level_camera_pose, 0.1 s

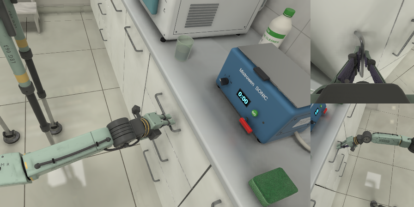R 140 641 477, 67 47 57, -47 87 -17, 9. Camera 1380, 11 75 65, 99 -14 0
R535660369567547557453587483009

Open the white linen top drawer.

R531660368567548557453587482000
